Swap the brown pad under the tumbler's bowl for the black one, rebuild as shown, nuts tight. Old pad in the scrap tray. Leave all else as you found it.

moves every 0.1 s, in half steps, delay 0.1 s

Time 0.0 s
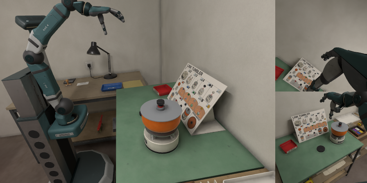C526 R466511473547588508588452506096t515488623i521606624m504606625e352540456

hold
Rm500498500
Ri498500500m500481499
Ri496500500m500456485
Ri495500500m501444462
Rm502458456
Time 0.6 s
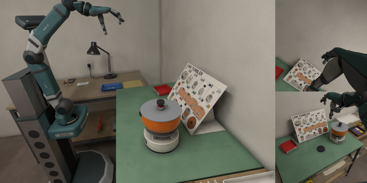C526 R466511473547588508588452506081t515488623i518606624m504562610e352540456

Ri498500500m502481468
hold
Rm501498493
Rt500501500i499499500m500500495
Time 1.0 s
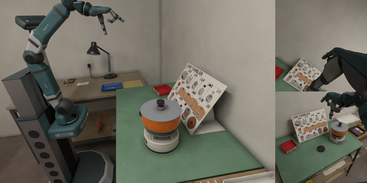C526 R466511472547588508588452506072t515488623i516605624m506543578e352540456

R504498494500502500500t500511501i499489501
R510494486499504503500t500514501
R520498472500508506500t500515501i500485501
R530510457499512509500t500507501i500493501
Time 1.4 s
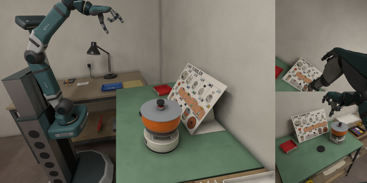C526 R468510470546589506589454503053t515501624i515593625m506544574e355539457

R538524442499516511500t501524499i502475499m500500497
R547536430500520513500t500509500i500493500m500500499
R553544422500520513500t501527496i502476497m500500498
R553548418498520513500t499491500i499510500m500500502
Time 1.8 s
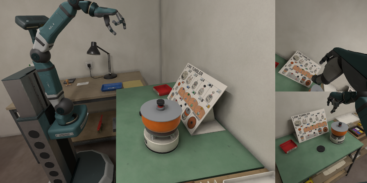C526 R477517457538592501592462492027t516518624i516575625m506544573e363538458

R551550418500518513500i499511500
R549552419501518515500
R549554419501516515500
R549556419500514513500
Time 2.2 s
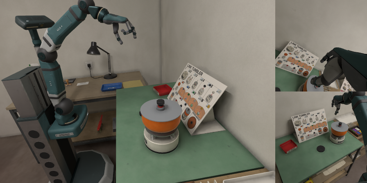C526 R487528441528596497594472480042t515508625i515586625m506544574e374538457

R550558421500514513500
R548558421502514512500
R549558423502512512500
R547560424502510512500
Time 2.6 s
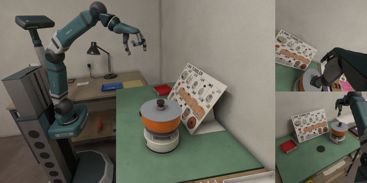C526 R498541425519598497594481471043t515507625i515586625m506544574e386540453

R545562424502510512500
R545564424502510512500
R544566427504510511500
R544568429504508511500
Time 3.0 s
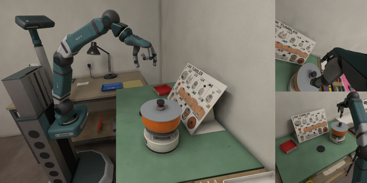C526 R507554410509600498593491464043t515507625i515586625m506544574e400545446

R542568434503506510500
R539570439503506510500
R531568448502506508500
R523560461
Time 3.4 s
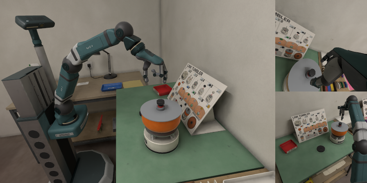C526 R515569398501600500591499459043t515507625i515586625m506544574e412552439

R513544477499502503500
R506530487
R502518493
R497506499500500500500
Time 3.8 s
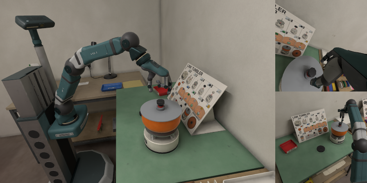C526 R517576394500600500591500459043t515507625i515586625m506544574e413553438

R498500501
hold
Ri500499500
R502510499t500504500i500495500
R504526499
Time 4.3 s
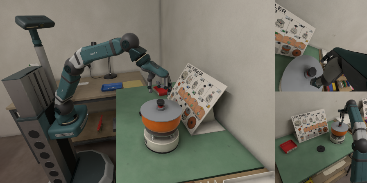C526 R517577394500600500591500459043t515507625i515586625m506544574e413553438

R504540499i500495500
R502548499t500503500i500495500
R502542499t500503500
R499528498t500503500
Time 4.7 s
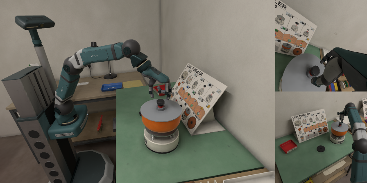C526 R518585394500600500591500459035t515511625i515579625m506544574e411552439

R499514498t500503500
Rt501503500i501495500
Rt501512498i501486498m500500497
Rt500505499i500495499m500500499
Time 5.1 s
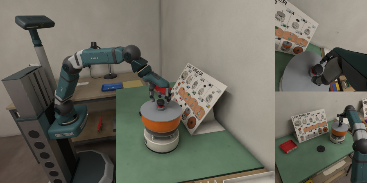C526 R518588394500600500591500458030t515515625i515575625m506544574e411552439

Rt499500500i500502500m500500501
Rt500501501i500502501m500500502
Ri500502501m500500501
Rt500504500
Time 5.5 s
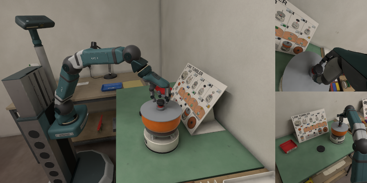C526 R518588394500600500591500458024t515520624i516573625m506544574e411552439

Rt500505500
Rt500505500
hold
Rt500502499i500496499
Rt500506498i500491498m500500498
Rt501512497i501486497m500500497
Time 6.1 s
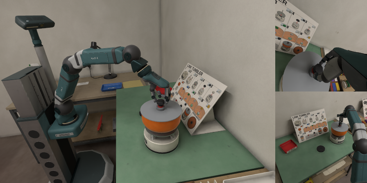C526 R518588394500600500591500458019t515524624i516572625m506544574e411552439

Rt501515497i501486497m500500497
R500500500t501515496m500500497
Rt501515496i502486497m500500497
Rm500500497
Rm500500497
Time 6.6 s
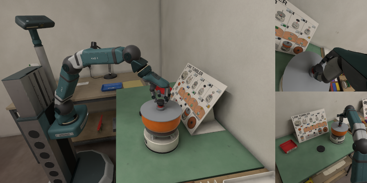C526 R518588394500600500591500459016t515526624i515570625m506544569e410552439

Rm500500497
hold
Rm500500497
hold
hold
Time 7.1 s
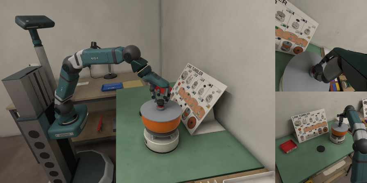C526 R518588394500600500591500458016t515526624i516570625m506544564e410552439

Rm500501498
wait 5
Rt501514497m500500501
Rt500500499i500500499m500500502
Rt500495500i500505500m500500503
hold
Rt501497500i499503500m500500502
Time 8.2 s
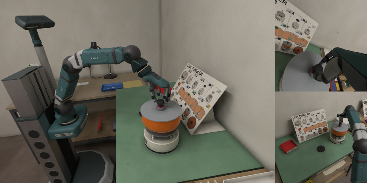C526 R518588394500600500591500458021t515523624i516572625m506545565e411552439

Rt502499500i498501500m500500502
hold
Rt501504500i500496500m500500502
Rt501512498i502488498
Rt501519496i503481496
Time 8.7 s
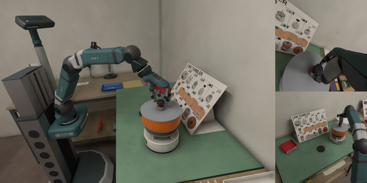C526 R518588394500600500591500459019t517524624i515571625m506545568e411552439

Rt496518496i503481496
Rt496518496m500500501
Rt496518495i504482495
Rt496519495i505482495
